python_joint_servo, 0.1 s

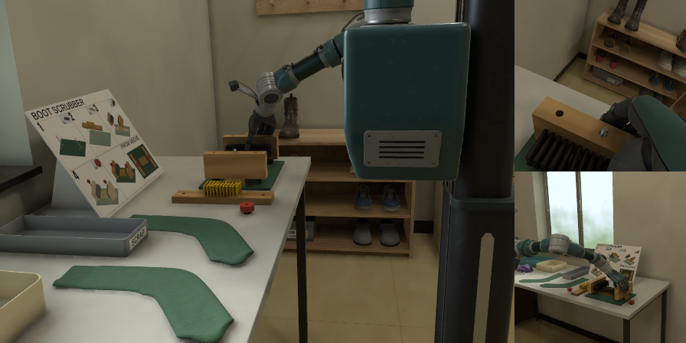R joints 11 102 -38 94 53 -50 118, 435 -646 839, 34 2 -94, 3 -100 -1, 61, tips 15 5 125, 21 81 126, 4 82 125, -13 82 122, -28 90 109. Torso joints 603. Base. Camera 72 806 1176, 22 -94 -27, -97 -22 -5
arm.servo_j([0.191, 1.777, -0.664, 1.635, 0.931, -0.875, 2.065])
arm.gripper.move(0.061)
arm.move_thumb(0.015, 0.005, 0.125)
arm.move_index(0.021, 0.081, 0.126)
arm.move_middle(0.004, 0.082, 0.125)
arm.move_ring(-0.013, 0.082, 0.122)
arm.move_little(-0.028, 0.090, 0.109)
torso.move(0.603)
base.move(0.000, 0.000, 0.000)

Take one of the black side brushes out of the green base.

arm.servo_j([0.191, 1.777, -0.664, 1.634, 0.932, -0.875, 2.065])
arm.gripper.move(0.046)
arm.move_thumb(0.017, 0.043, 0.119)
arm.move_index(0.020, 0.062, 0.122)
arm.move_middle(0.004, 0.072, 0.123)
arm.move_ring(-0.013, 0.078, 0.122)
arm.move_little(-0.028, 0.088, 0.110)
